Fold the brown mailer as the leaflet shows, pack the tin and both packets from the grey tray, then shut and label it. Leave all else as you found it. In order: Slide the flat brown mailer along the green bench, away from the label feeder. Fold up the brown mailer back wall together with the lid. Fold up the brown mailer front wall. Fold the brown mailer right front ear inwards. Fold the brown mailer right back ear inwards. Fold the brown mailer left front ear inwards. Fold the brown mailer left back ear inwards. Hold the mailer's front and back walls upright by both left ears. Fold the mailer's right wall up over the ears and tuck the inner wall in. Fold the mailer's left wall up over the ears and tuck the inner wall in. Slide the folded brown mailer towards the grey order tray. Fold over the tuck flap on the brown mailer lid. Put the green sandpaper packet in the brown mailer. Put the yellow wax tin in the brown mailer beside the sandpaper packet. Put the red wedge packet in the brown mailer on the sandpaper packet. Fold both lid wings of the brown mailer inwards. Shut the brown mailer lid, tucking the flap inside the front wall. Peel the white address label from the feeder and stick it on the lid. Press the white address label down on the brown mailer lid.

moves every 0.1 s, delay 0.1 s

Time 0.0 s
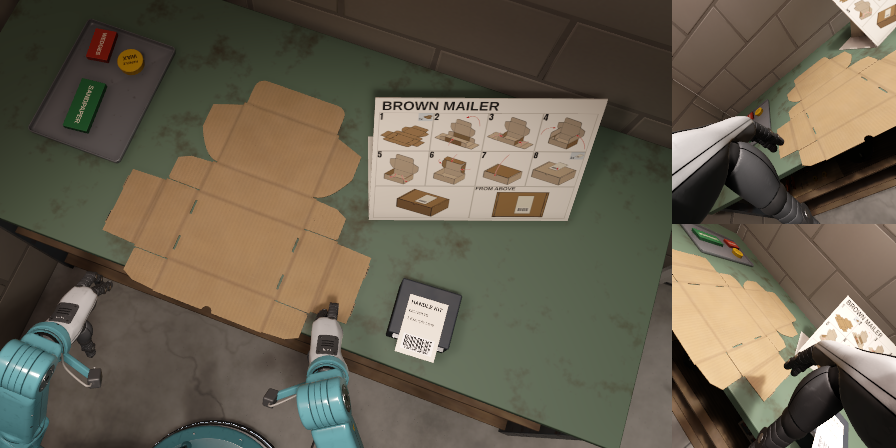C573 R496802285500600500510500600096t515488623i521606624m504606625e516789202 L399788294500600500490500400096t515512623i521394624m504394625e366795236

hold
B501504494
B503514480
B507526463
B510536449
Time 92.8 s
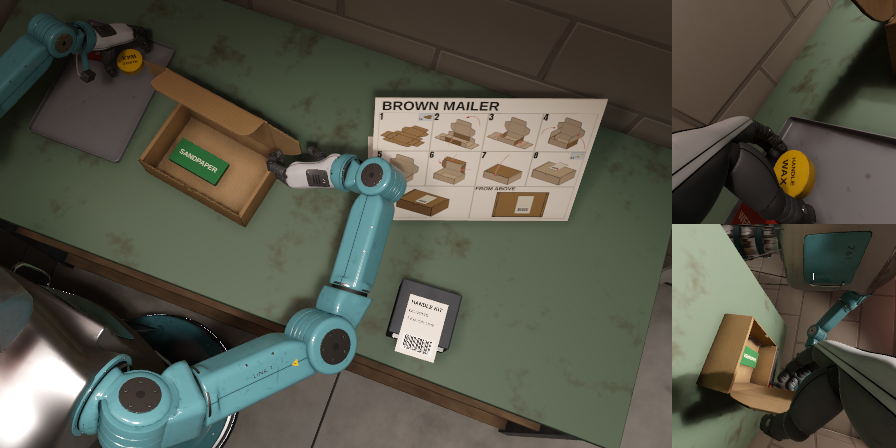C573 R482794373472564572406494468046t515516624i521577625m504577625e495770284 L384834446500600500429500430076t515498625i521408625m504408625e324781372

Lt500498500i500502500m500503500
Lt500496500i500504500m500505500
Li500505500
Lt500496500i500505500m500505500
Lt500496500i500505500m500505500
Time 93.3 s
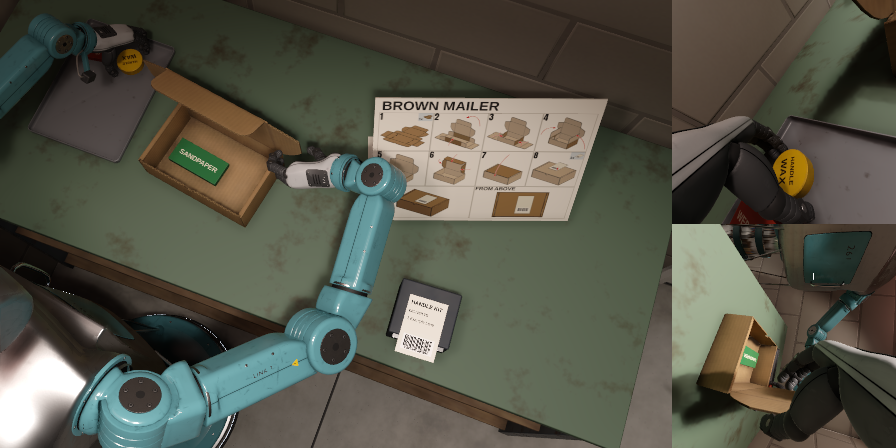C573 R482794373472564572406494468046t515516624i521577625m504577625e495770284 L384834446500600500429500430069t515496625i521411625m504412625e324782372

Li500505500m500505500
Lt500497500i500505500m500505500
Lt500496500i500505500m500505500
Li500505500m500505500
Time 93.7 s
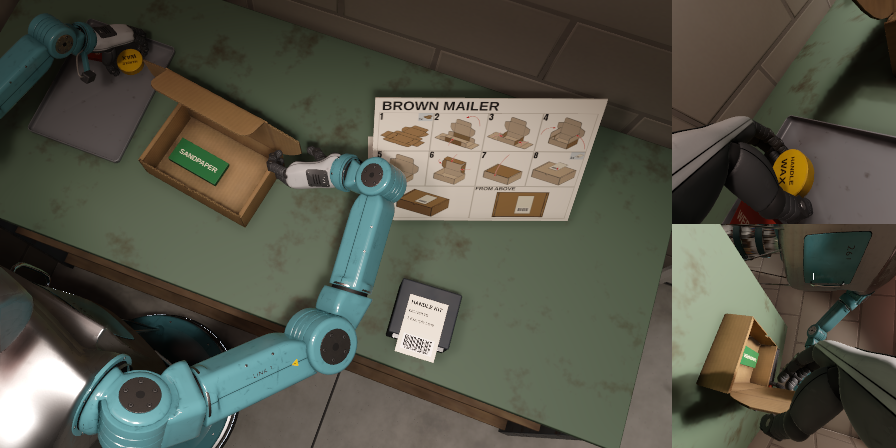C573 R482794373472564572406494468046t515516624i521577625m504577625e495770284 L384834446500600500429500430060t515492625i521417625m504417626e324782372

Lt500496500i500505500m500505500
Lt500501500i501500500m500505500
Lm500505500
Lt500499500i500501500m500501500
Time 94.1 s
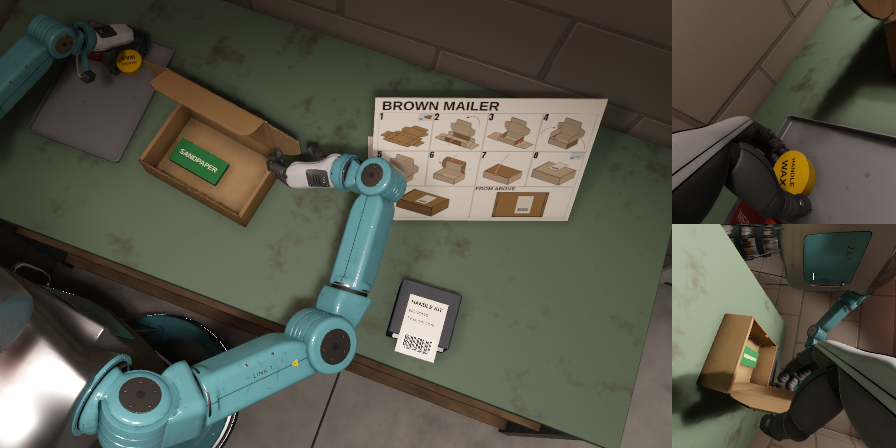C573 R482794373472564572406494468046t515516624i521577625m504577625e495770284 L384834446500600500429500430053t515490625i521421626m504423626e324782372

Lt500494500i500504500
Lt500489499i499507499m500501499
Lt501488499i500507499m500503499
L500498500
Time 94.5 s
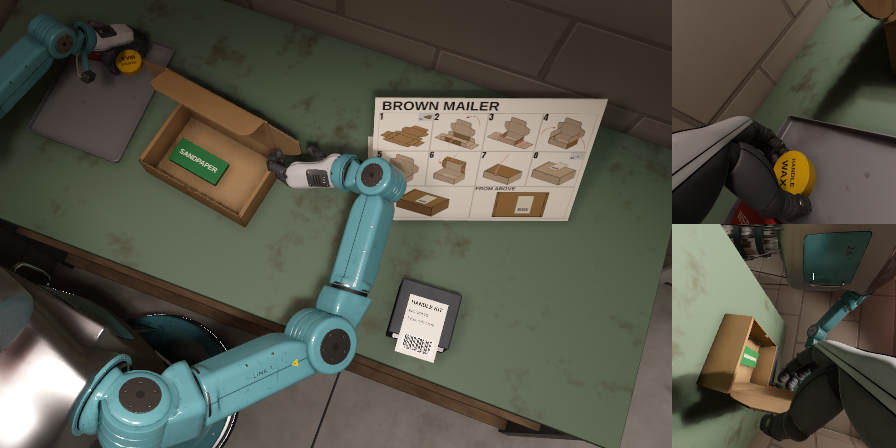C573 R482794373472564572406494468046t515516624i521577625m504577625e495770284 L384834446500600500429500430052t515489625i521422626m504424626e324782372

L500488500t501489499i500508499m500505499
L500476500
L500470500
L500472500
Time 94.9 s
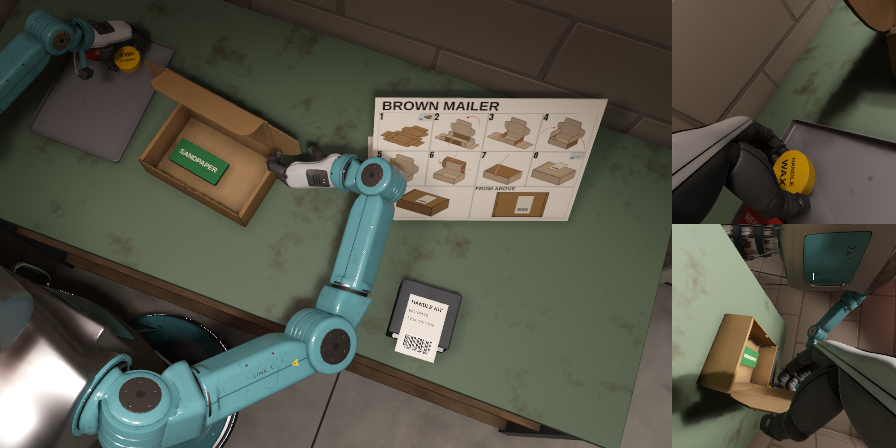C573 R482794373472564572406494468046t515516624i521577625m504577625e495770284 L384829446500600500429500430050t515488624i521422625m504424625e323781372

L500482500
hold
hold
hold
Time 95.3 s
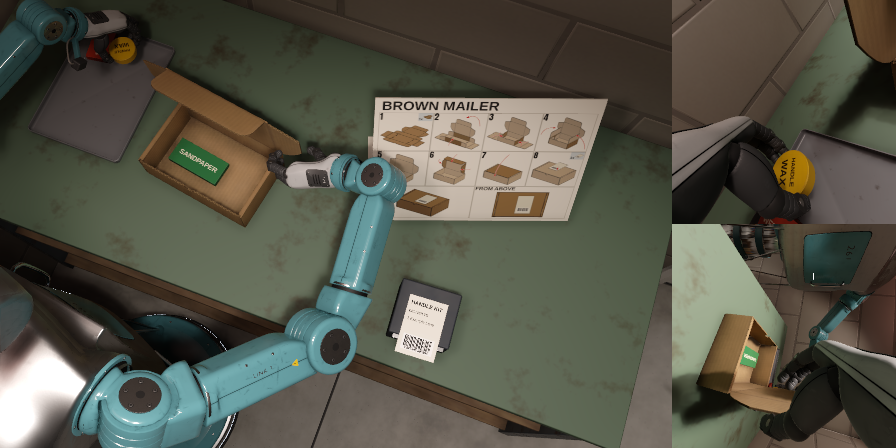C573 R482794373472564572406494468046t515516624i521577625m504577625e495770284 L384821446500600500429500430050t515488624i521422625m504425625e322779374

L499482483500498500500
L498465464500495500500
L497463451500493500500
L497473445499492500500e472505489
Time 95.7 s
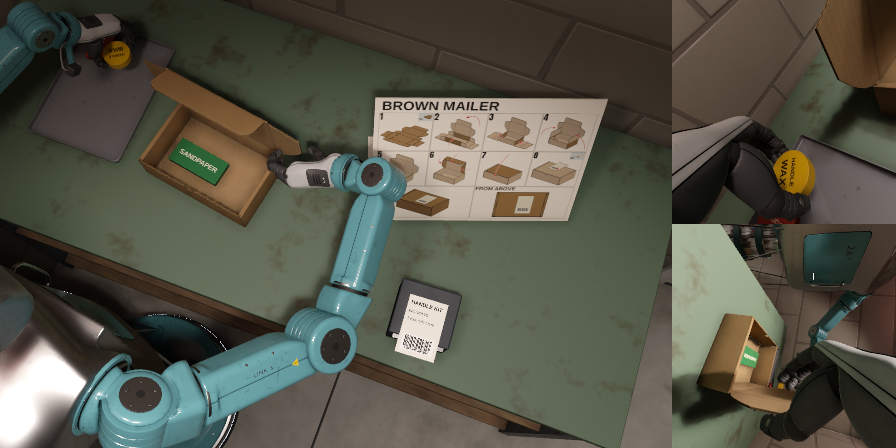C573 R482794373471564572406494468046t515516624i521577625m504577625e495770284 L383812437500600501432501426050t515488624i521422625m504425625e316780372

L498483445499492500500
L500491447499492501500
L511496453499494501500
L525499459499495500500
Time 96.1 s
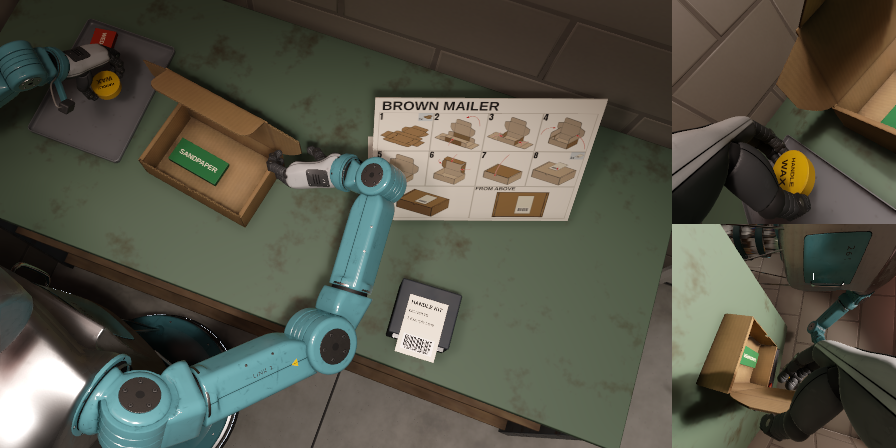C573 R482794373471564572406494468046t515516624i521577625m504577625e495770284 L383806414500600500441500419050t515488624i521422625m504425625e307783367

L540501463499496500500
L550502466500497500500
L557502468500498500500
L560502470500498500500
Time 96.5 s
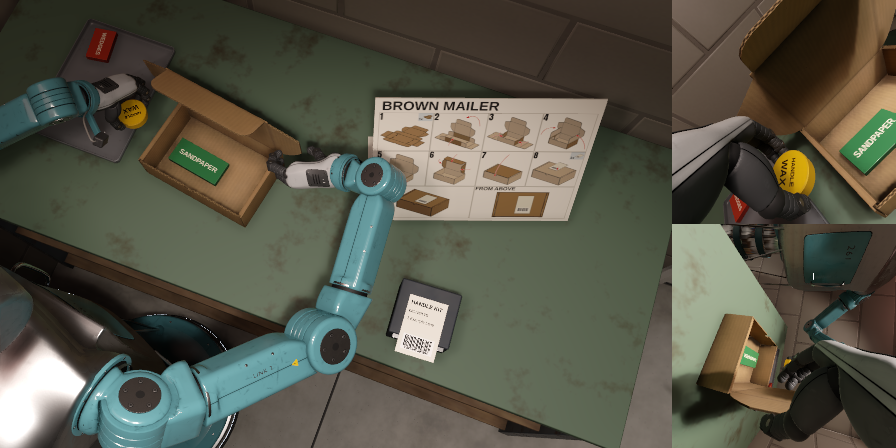C573 R482794373472564572405494468046t515516624i521577625m504577625e495770284 L404807398500600500446500416050t515488624i521422625m504425625e325789365

L562502472500498500500
L562502473e555493497
L557503473500498500500e548487498
L551505473500498499500e544489492
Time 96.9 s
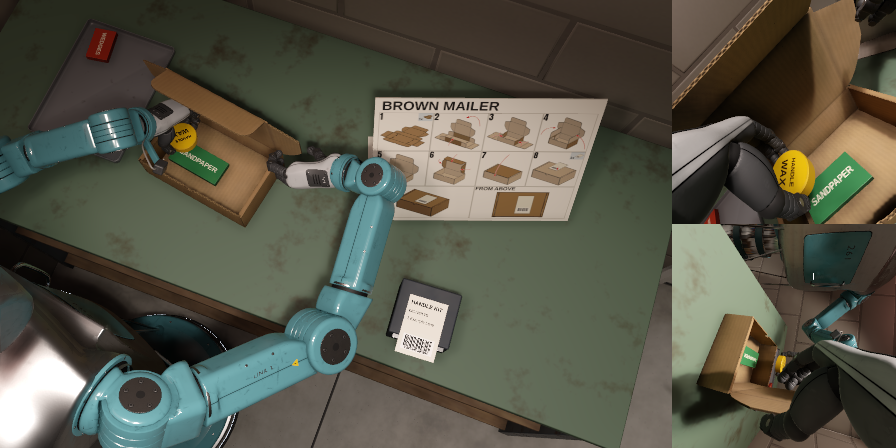C573 R482794373472564572405494468046t515516624i521577625m504577625e495770284 L427808387499600500448499415050t515488624i521422625m504425625e344789364

L547510473500498499500e541495484
L543516473500498499500e536495484
L532523480e523492493
L518529488e510493500
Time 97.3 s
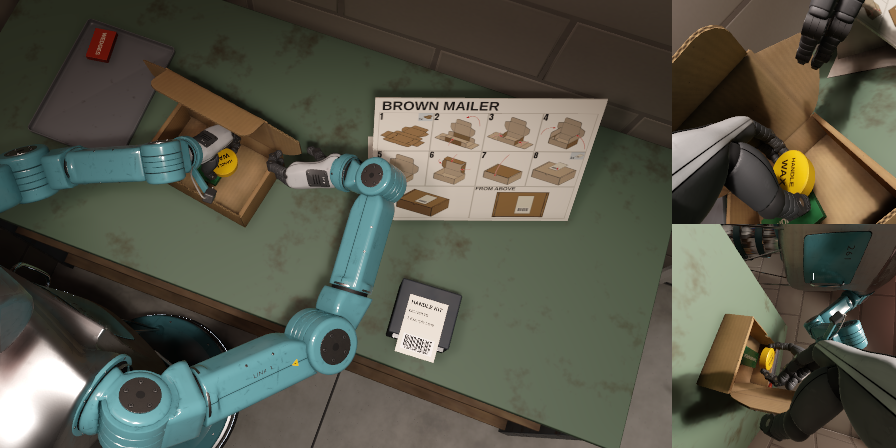C573 R482794373472564572405494468046t515516624i521577625m504577625e495770284 L446813376500600500450500413050t515488624i521422625m504425625e361785359

L507539495e500503498
L501544499e496510493
L499538500e496507496
L499526500e498501501
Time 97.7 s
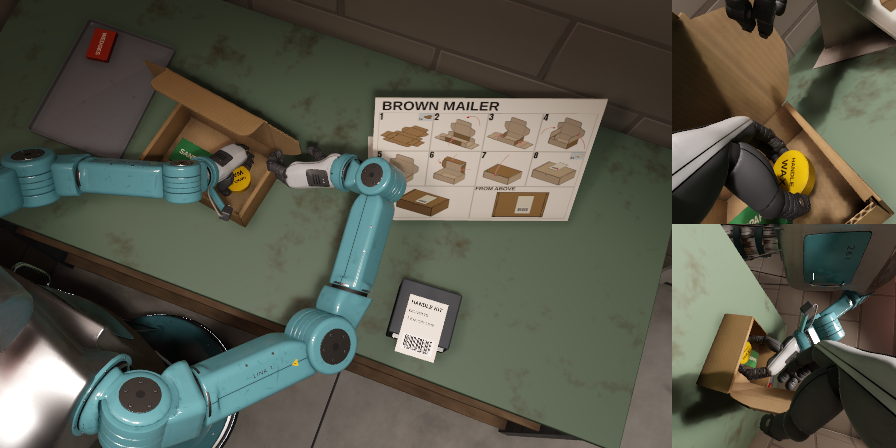C573 R482794373472564572405494468046t515516624i521577625m504577625e495770284 L449829374500600500451500413050t515488624i521422625m504425625e363785357

L500513500e500499502
Le500499501
L500500500
L499500500500499500500
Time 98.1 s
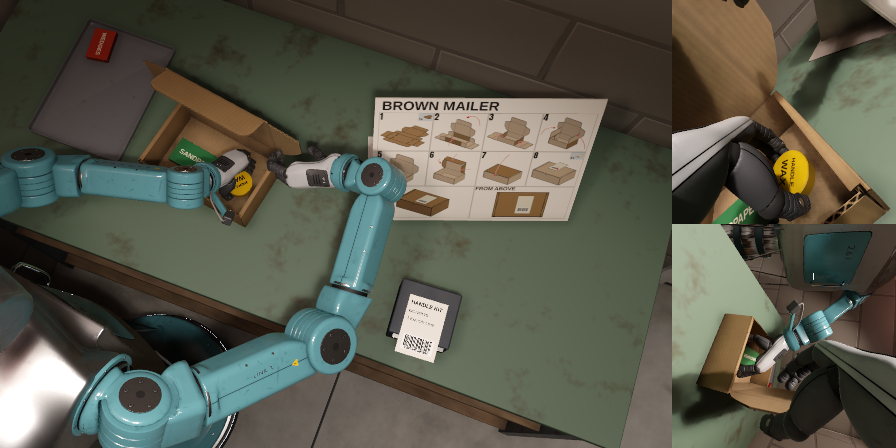C573 R482794373472564572405494468046t515516624i521577625m504577625e495770284 L449834374500600500451500413050t515488624i521422625m504425625e363785357

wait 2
Lt500494500i500504500m500502500
Lt499500500i500501500m500501500
Lt500501500i500499500m500499500
Lt500501500i500498500m500498500
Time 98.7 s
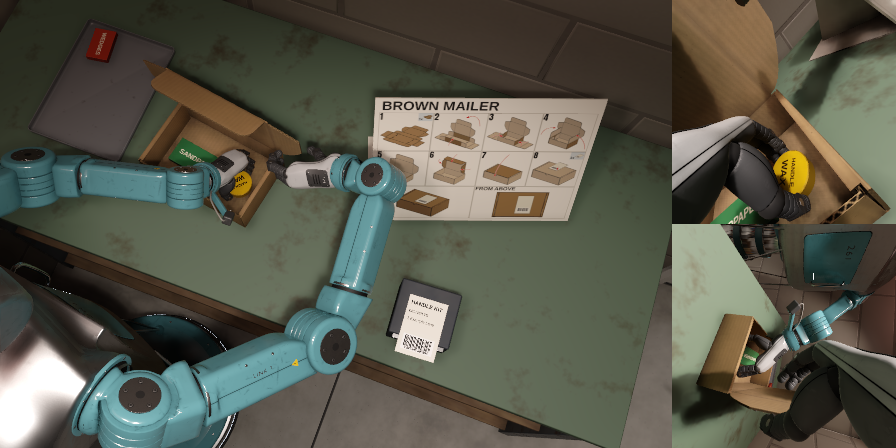C573 R482794373472564572406494468046t515516624i521577625m504577625e495770284 L449834374500600500451500413051t515489624i522422626m504424626e363785357

Lt500502500i500497500m500497500
Lt500502500i500497500m500497500
Lt500508500i500491500m500489500
Li500491500m500488500
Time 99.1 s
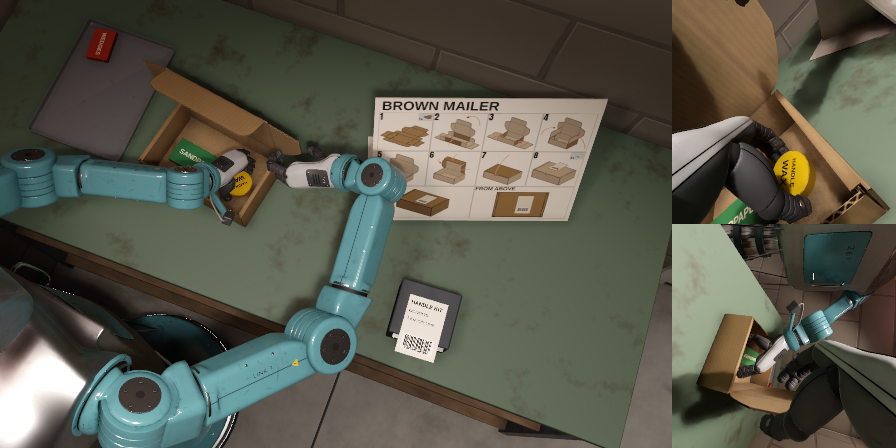C573 R482794373472564572406494468046t515516624i521577625m504577625e495770284 L449834374500600500451500413056t515491624i522419625m504421626e363785357

Lt500504500
hold
L500492500
L500477500
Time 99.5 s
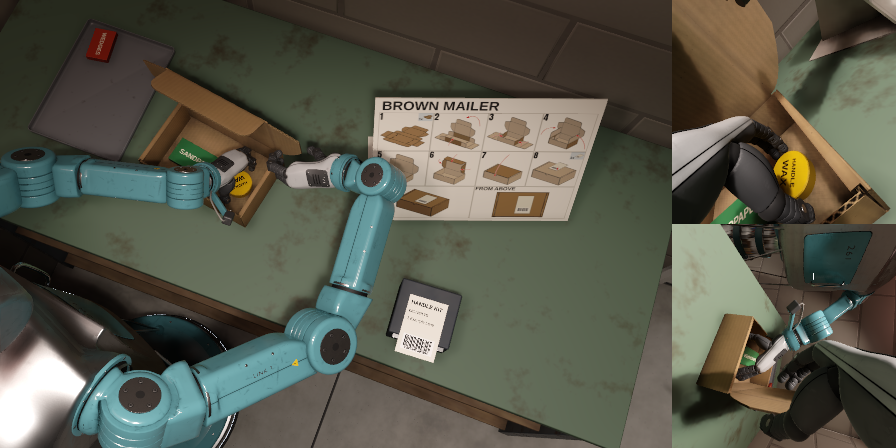C573 R482794373472564572406494468046t515516624i521577625m504577625e495770284 L449834374500600500451500413072t515497624i522410626m504410626e363785357

L501460501
L501448501
L497452502e504482514
L492468503500501501500
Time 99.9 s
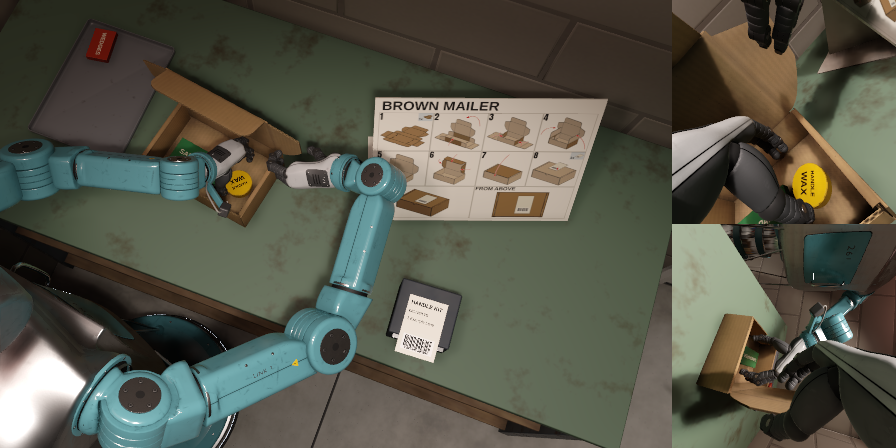C573 R482794373472564572406494468046t515516624i521577625m504577625e495770284 L449819375500600500451500413072t515497624i522410626m504410626e364781360

L481483509501503501500
L469490515502506501500
L457493521503508501500
L449494525503509502500
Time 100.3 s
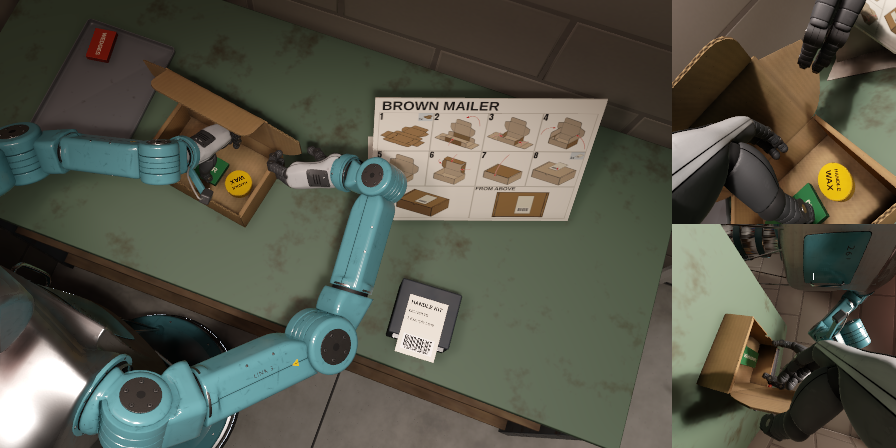C573 R482794373471564572406494468046t515516624i521577625m504577625e495770284 L441809378499600502447501415072t515497624i522410626m504410626e357779367

L445495528503510502500e439495520
L443497529504511502500
L444497531504512502500
L445497532504513503500
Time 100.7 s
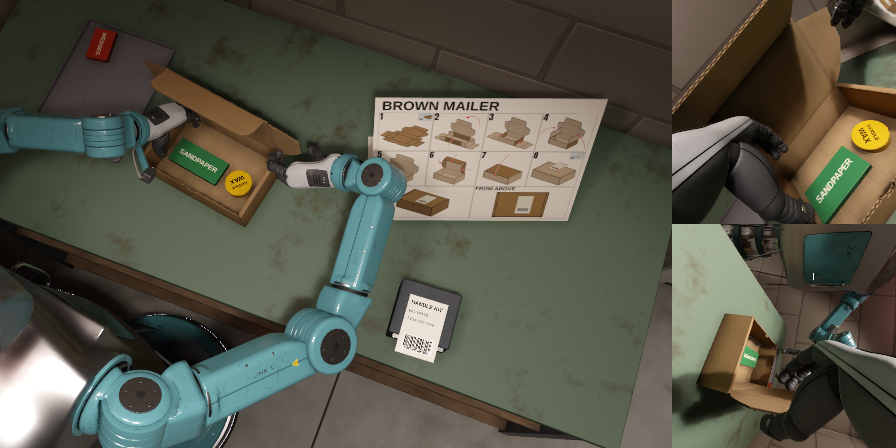C573 R482794373471564572406494468046t515516624i521577625m504577625e495770284 L419807389498600507435504424072t515497624i522410626m504410626e332777374

L446498533504513503500
L447499535505514503500
L451499538505515503500
L455499540506516503500e456474494
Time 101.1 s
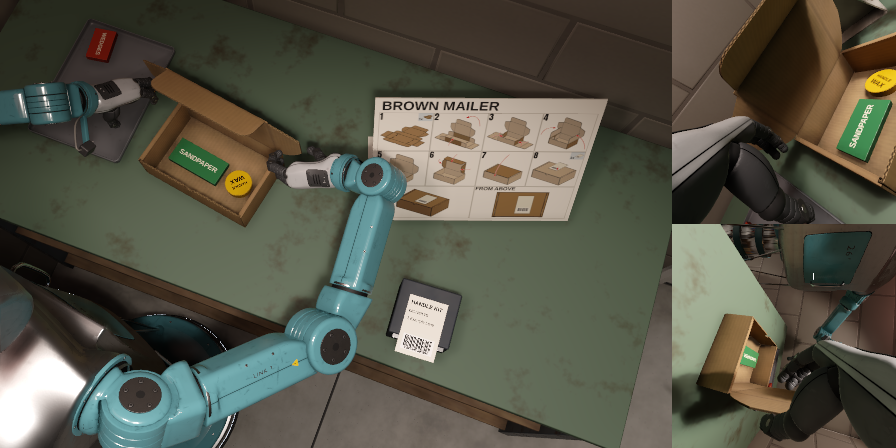C573 R482794373471564572406494468046t515516624i521577625m504577625e495770284 L396806403496599514421506438072t515497624i522410626m504410626e306771375

L462501544507519503500
L469504549508522504500
L477507552509525504500
L482511552509526504500
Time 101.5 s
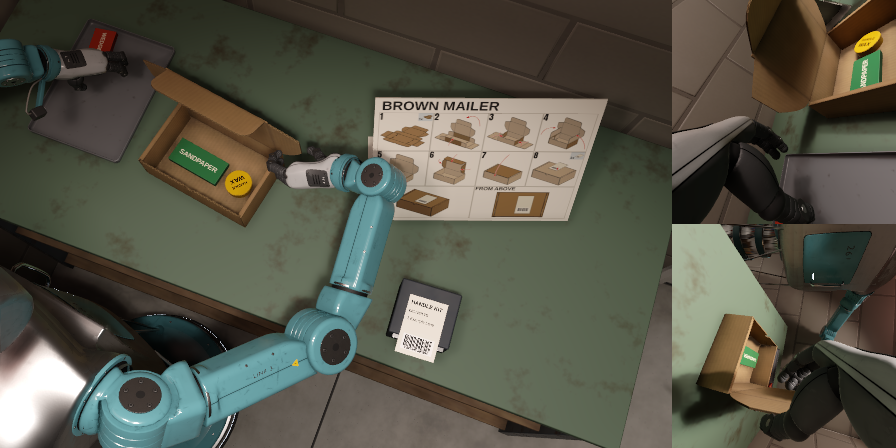C573 R482794373472564572405494468046t515516624i521577625m504577625e495770284 L379807422497597525407507463072t515497624i522410626m504410626e292761373

L484513551509525504500
L485516548509524504500
L485520544508522504500
L487524537507518503500t501495500i499503500m500501499
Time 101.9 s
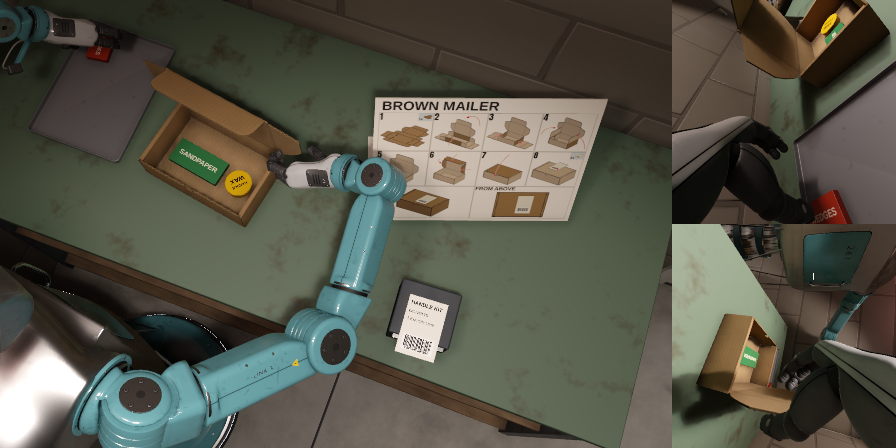C573 R482794373472564572405494468046t515516624i521577625m504577625e495770284 L372812444503593536400504498072t515497624i522410626m504410626e299762376

L488526530506515503500t501500500i499500500m500500499
L492519518505509502500t500496500i500503500m500502500
L496508507t500501500i501500500
L498502502501500501500i501500500
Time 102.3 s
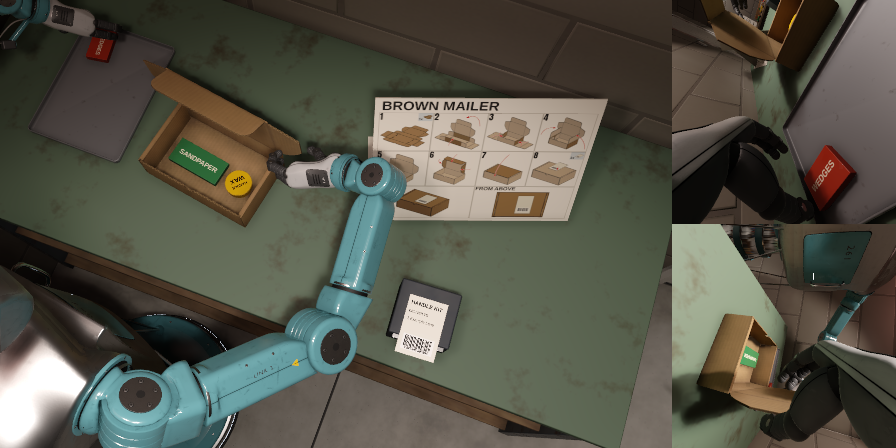C573 R482794373472564572405494468046t515516624i521577625m504577625e495770284 L368821457510590542402501520069t515495625i521412626m504410625e314765380

Lt500501500i500499500
hold
L500503499
L499509496500499500500t500495500i500503500m500502500
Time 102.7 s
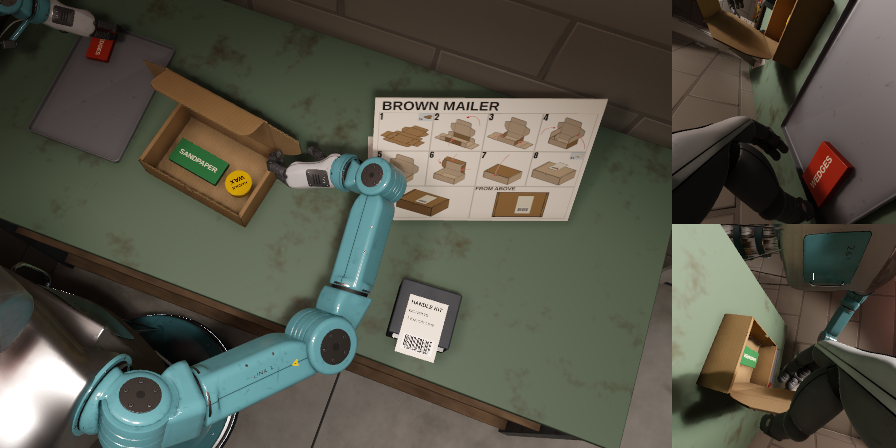C573 R482794373472564572406494468046t515516624i521577625m504577625e495770284 L368821457509590543402500520069t515495625i521412626m504412625e315765380

L499516494t500497500m500504500
L500519496500499500500i500502500m500501500
L500520498m500501500
L500521499t500498500i500501500m500501500
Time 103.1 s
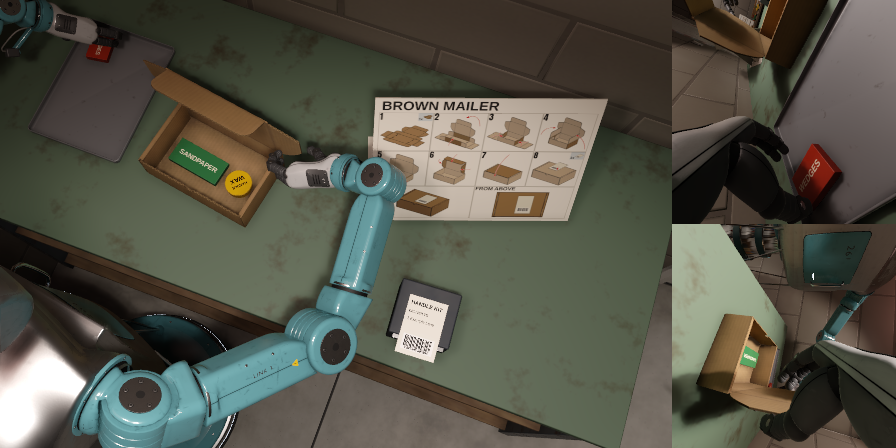C573 R482794373472564572406494468046t515516624i521577625m504577625e495770284 L367827455508590543402500519063t515492625i521414626m504414625e314767379

L500518499t500494500i500504500m500503500
L500510500t499500500i499500500m500501500
L500503500t500501500i499500500
Li500499500
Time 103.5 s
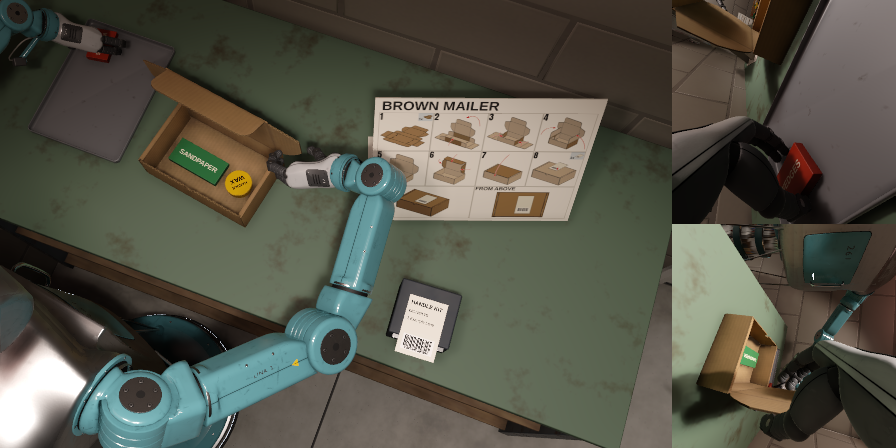C573 R482794373472564572406494468046t515516624i521577625m504577625e495770284 L368833455509590543402500519058t515489625i521416625m504416625e318770378

Lt500496500i501504500m500505500
hold
Li500505500m500505500
Lt500496500i500505500m500505500
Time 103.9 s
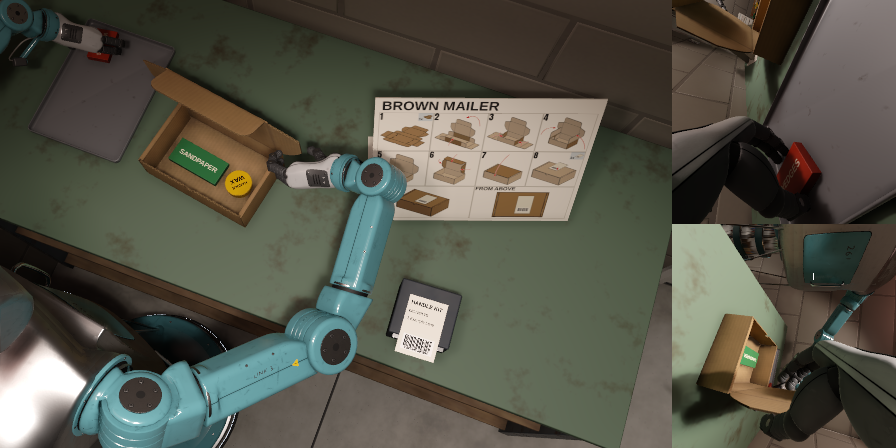C573 R482794373472564572405494468046t515516624i521577625m504577625e495770284 L368833455509590543402500519054t515488625i521418625m504420626e318770378

R500500500 Lt500496500i500505500m500505500
Lt500496500i500505500m500505500
Lt500501500i500505500m500501500
Li501505500
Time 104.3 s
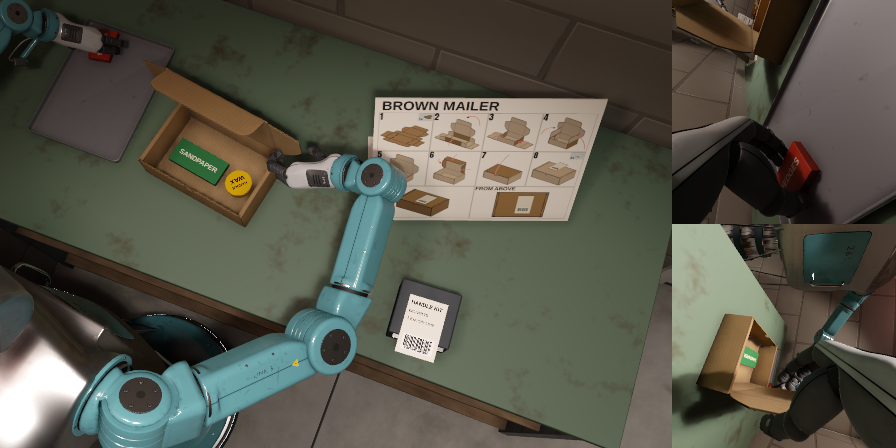C573 R482794373472564572406494468046t515516624i521577625m504577625e495770284 L368833455509590543402500519048t515485625i521422626m504423626e318770378

Li501505500
Lt500499500i501500500m500501500
Lt500494499i500502499m500502499
Lt501490499i500504499m500504499
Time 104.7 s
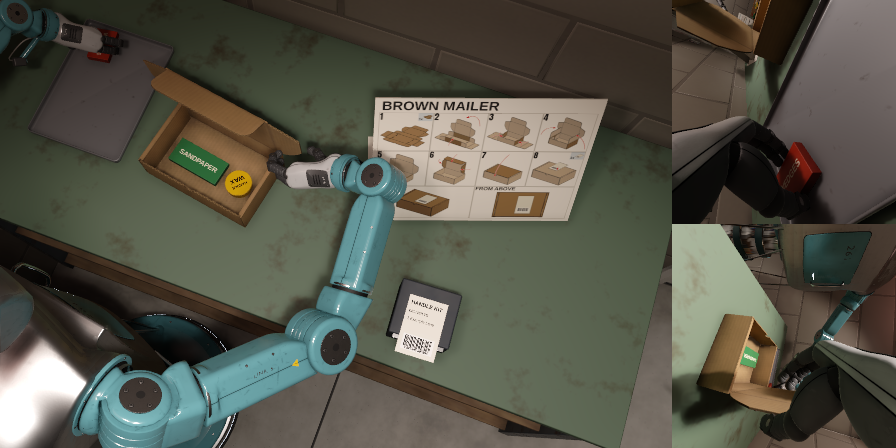C573 R482794373472564572406494468046t515516624i521577625m504577625e495770284 L367833455509590543402500519049t515487625i521424626m504424626e318770378

Lt501488499i500507499m500504499
hold
L500496500t500489499i500508499m500505499
L500485501
L501474501e486487503
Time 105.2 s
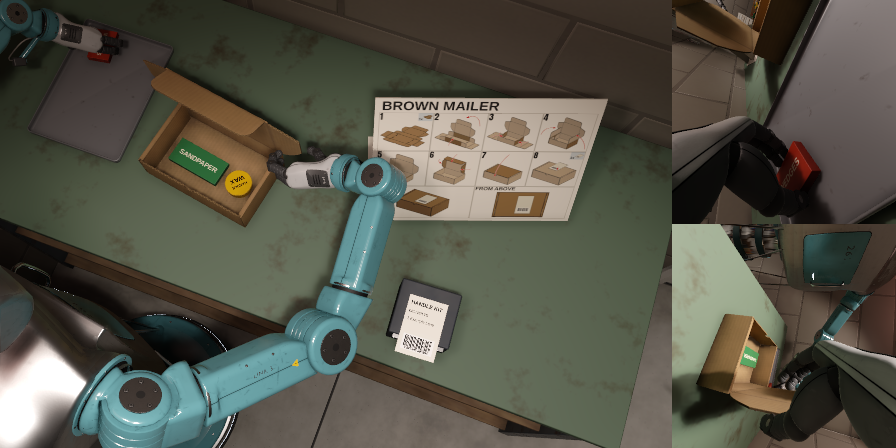C573 R482794373472564572406494468046t515516624i521577625m504577625e495770284 L367833455508590543402500519045t515485625i521424625m504425625e317770378

L501469500
L500474500
L500487500
L500496500
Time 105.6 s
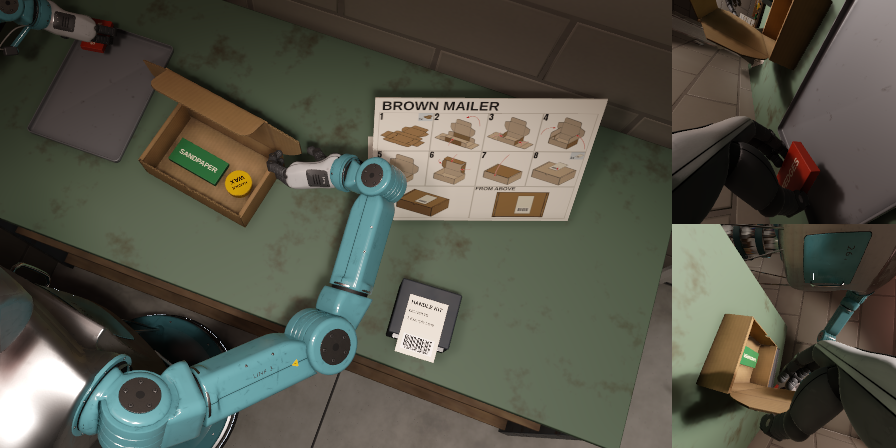C573 R482794373472564572406494468046t515516624i521577625m504577625e495770284 L367822455508590543402500519045t515485625i521425625m504425625e312765379

hold
hold
L505490489500494500500
L510481477500488500500
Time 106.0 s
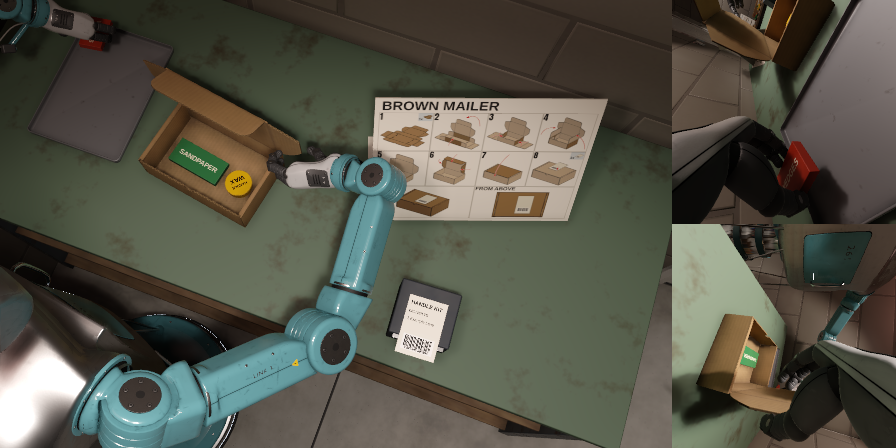C573 R482794373472564572406494468046t515516624i521577625m504577625e495770284 L367821455508590543402500519045t515485625i521425625m504426625e311765379

L512476468500485500500
L514479463500483500500
L517480459499481499500
L518484455499479499500
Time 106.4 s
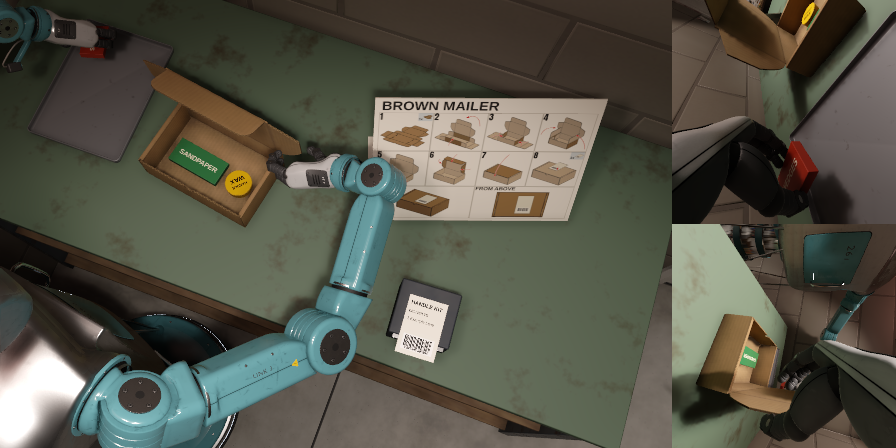C573 R482794373471564572406494468046t515516624i521577625m504577625e495770284 L371813444498590544400498499044t515485625i521425625m504427625e297760376

L518486451499476499500
L520490450500475499500
L524492453500475499500
L530496457500476499500t502489498m500501500
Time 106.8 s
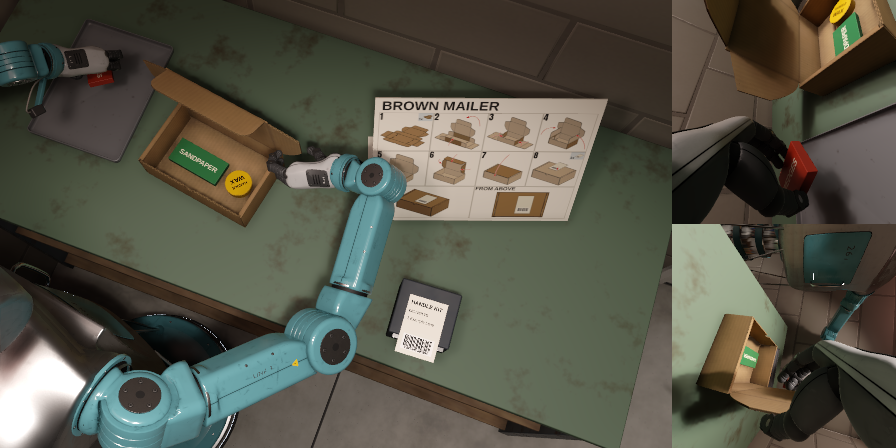C573 R482794373472564572406494468046t515516624i521577625m504577625e495770284 L379807423484590541406499466044t515485625i521425625m504427625e295761374

L538498461500478499500
L545501465500480500500
L551502468500481501500
L553503470500483501500
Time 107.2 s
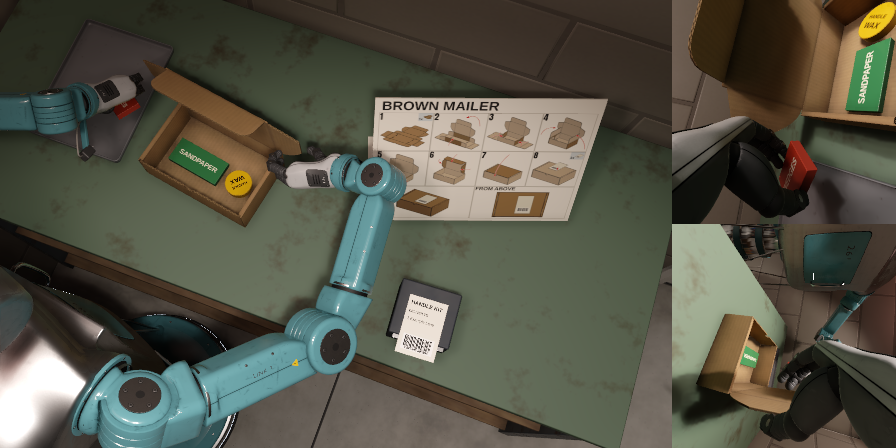C573 R482794373472564572405494468046t515516624i521577625m504577625e495770284 L393806407473590534421500438044t516484624i521424625m504427625e314771377

L553504471500484500500
L550506472500485500500
L545509474500486500500
L538515477500488500500
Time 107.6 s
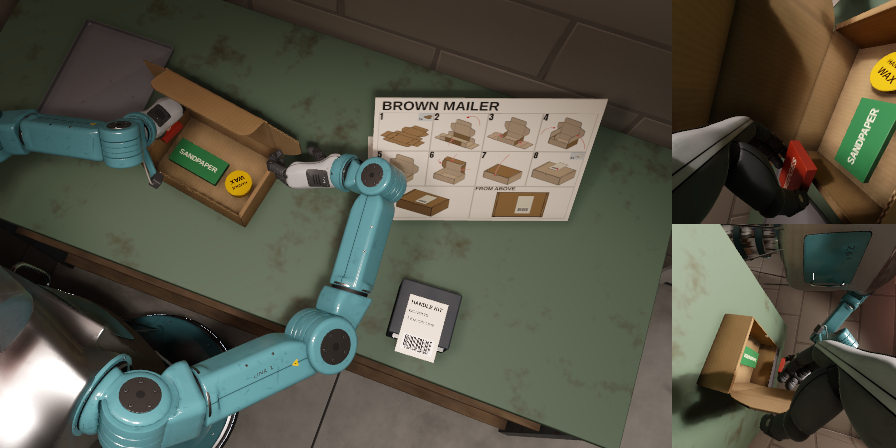C573 R482794373472564572405494468046t515516624i521577625m504577625e495770284 L415808394465590527439500421044t516484624i521424625m504427625e345777373

L529523482500491500500
L518533488500494500500e520508483
L508540495e506511488
L502538499t500490499i499509499m501501500e498512491
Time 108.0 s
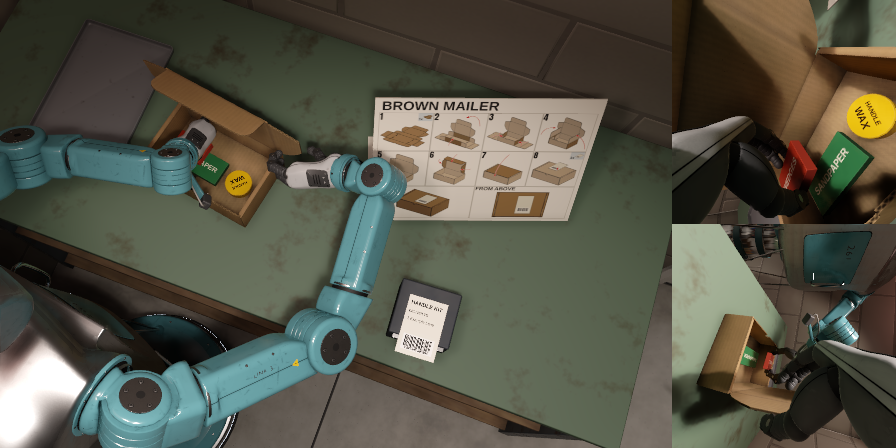C573 R482794373472564572405494468046t515516624i521577625m504577625e495770284 L427818386461590521451499413044t516484624i521424625m504427625e362779364

L500529500e497510493
L500517500e498506496
L500508500e498503498
L499503500e498501500
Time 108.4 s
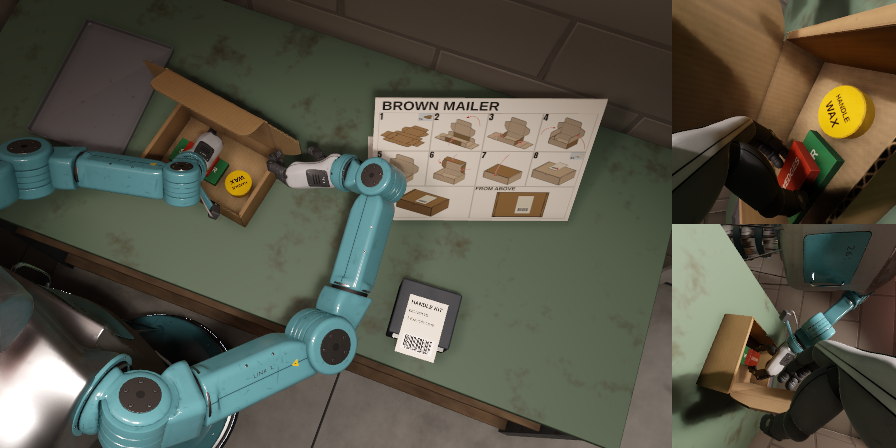C573 R482794373472564572405494468046t515516624i521577625m504577625e495770284 L428830386461590521451500413044t515484624i521425626m504427625e362783361

hold
L499503500
hold
Le498510491
Le498520481
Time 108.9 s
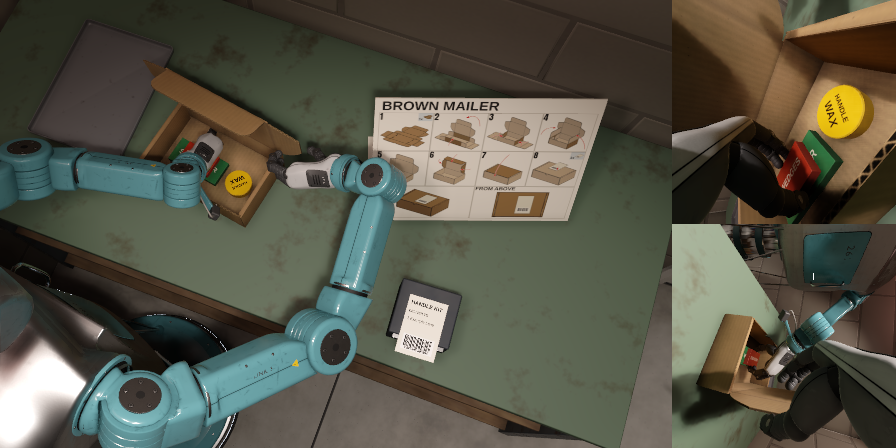C573 R482794373472564572405494468046t515516624i521577625m504577625e495770284 L428830386462590522451500413044t515485624i521425626m504427624e362783360

Le499523475
Le500522473
Le502520471
L499503500500500500500e503517470
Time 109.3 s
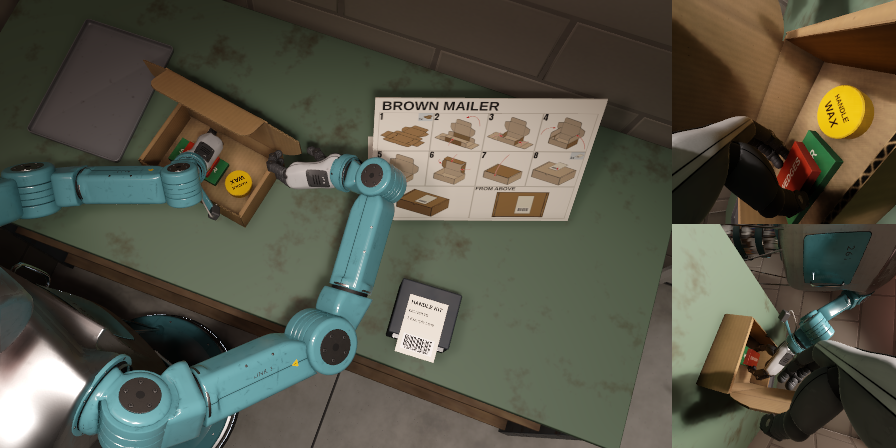C573 R482794373472564572406494468046t515516624i521577625m504577625e495770284 L428830386462590522451500413044t515485624i521425626m504427624e362791351

Le505515469
Le505511473
L498503501
hold
